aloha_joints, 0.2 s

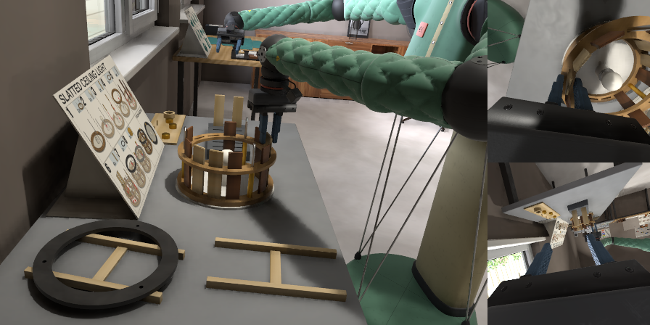R joints 53 81 -63 94 -29 67 90, 702 -524 973, 15 89 -42, -99 17 1, 66. L joints 75 56 -86 124 78 -87 -10, 624 223 886, 0 0 -100, 98 22 0, 20. Torso joints 660. Camera 791 1214 1259, -10 -91 -41, -99 8 8
[1.315, 0.980, -1.506, 2.158, 1.365, -1.524, -0.175, 0.18, 0.928, 1.415, -1.105, 1.634, -0.514, 1.162, 1.577, 0.60, 0.660]

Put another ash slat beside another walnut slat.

[1.332, 0.982, -1.492, 2.166, 1.388, -1.543, -0.172, 0.18, 0.928, 1.415, -1.105, 1.634, -0.513, 1.162, 1.576, 0.60, 0.660]
